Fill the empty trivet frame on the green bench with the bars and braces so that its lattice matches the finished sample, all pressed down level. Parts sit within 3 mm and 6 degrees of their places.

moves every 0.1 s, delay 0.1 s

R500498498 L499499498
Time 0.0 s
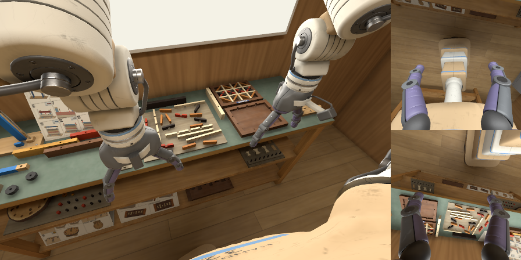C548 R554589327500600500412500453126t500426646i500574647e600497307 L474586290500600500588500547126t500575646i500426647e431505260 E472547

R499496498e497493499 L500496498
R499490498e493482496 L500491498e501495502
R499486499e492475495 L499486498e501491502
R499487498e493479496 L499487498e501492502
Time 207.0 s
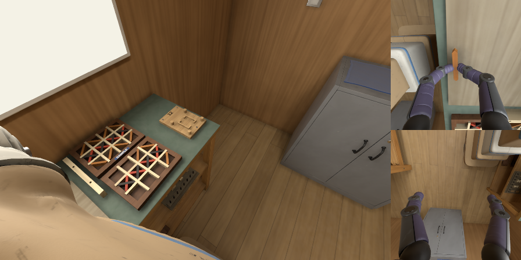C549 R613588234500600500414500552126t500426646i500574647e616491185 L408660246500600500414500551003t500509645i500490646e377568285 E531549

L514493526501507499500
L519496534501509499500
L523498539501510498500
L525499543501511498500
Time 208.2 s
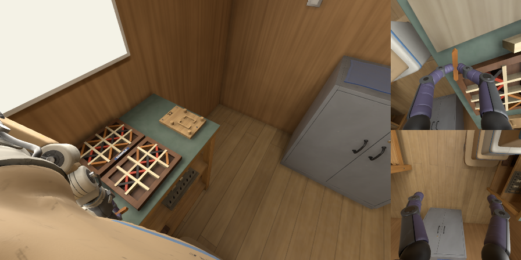C549 R613588234500600500414500552126t500426646i500574647e616491185 L437658297507600501445503584003t500509645i500490646e386557310 E531549

L524499544500512499500
L525499544500512499500
L524499542500511499500
L524499542500511499500
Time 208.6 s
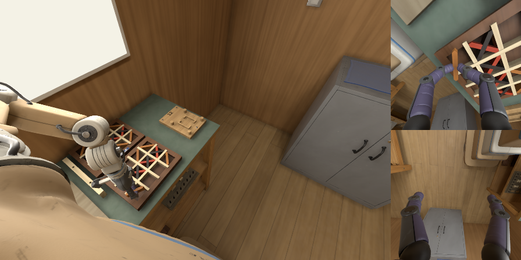C549 R613588234500600500414500552126t500426646i500574647e616491184 L447658317509600500461504592003t500509645i500490646e394561318 E531549

L523500540500511499500
L521501536501510499500
L517502530501508499500
L513502523500506499500
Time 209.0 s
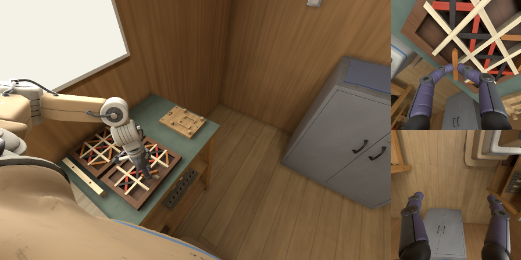C549 R613588233500600500414500552126t500426646i500574647e616491184 L456658333510599498475504597003t500509645i500490646e403565323 E531549

L508502514500504499500
L504501508
L502500503
L500499500501500500500
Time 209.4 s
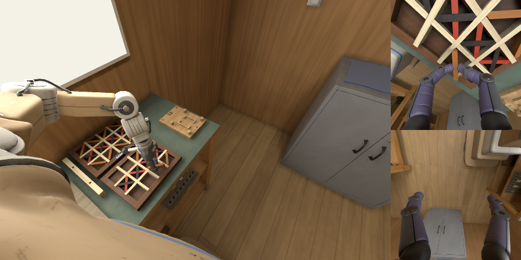C549 R613588233500600500414500552126t500426646i500574647e616491184 L460660339511599497480505598003t500509645i500490646e407566325 E531549

hold
hold
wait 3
L500498498
hold
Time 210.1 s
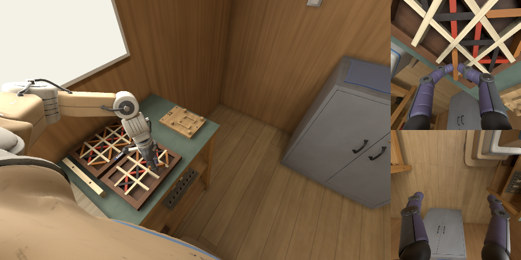C549 R613588233500600500414500552126t500426646i500574647e616491184 L460660339511599498480505598003t500509645i500490646e407566325 E531549

hold
hold
L500500499501500500500
L501502499502500500500
L501503499
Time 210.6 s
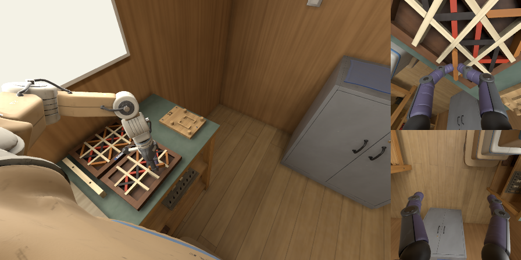C549 R613588233500600500414500552126t500426646i500574647e616491184 L460660339511599499480504598003t500509645i500490646e407567324 E531549

L500503498
L498502498
L497501499
L497501499500500502500
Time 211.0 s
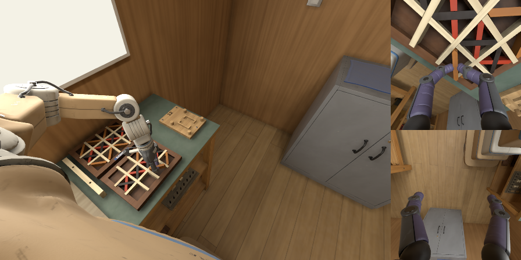C549 R613588233500600500414500552126t500426646i500574647e616491184 L460661339511599499480503598003t500509645i500490646e406567324 E531549

L498502499500500504500
L500503499499500505500
L501503499499500506500
L501504499499500505500
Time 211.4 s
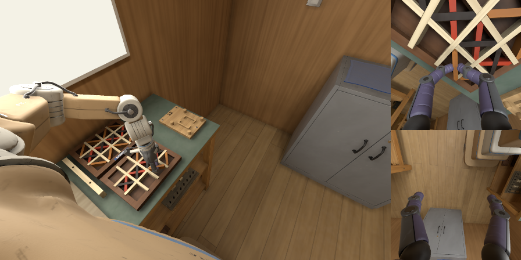C549 R613588233500600500414500552126t500426646i500574647e616491184 L459663339506600498480503598003t500509645i500490646e411569326 E531549

L502504499499500504500
L501504499500500502500
L501504499
L500504499
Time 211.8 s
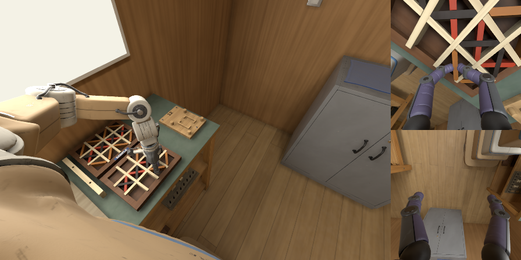C549 R613588233500600500414500552126t500426646i500574647e616491184 L460665339501600497480503598003t500509645i500490646e414571326 E531549

L500503500
hold
hold
hold
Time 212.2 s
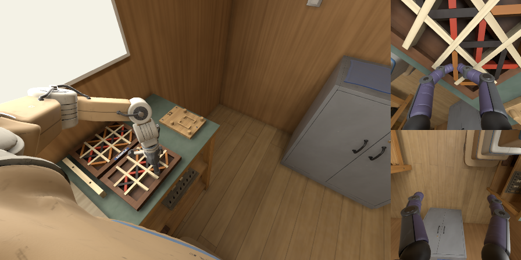C549 R613588233500600500414500552126t500426646i500574647e616492184 L460666339501600498480503598003t500509645i500490646e415571326 E531549

Lt500486493i500523488
L500499498t500501500i500501500
Lt500502500i500498500
Lt500503500i500496500
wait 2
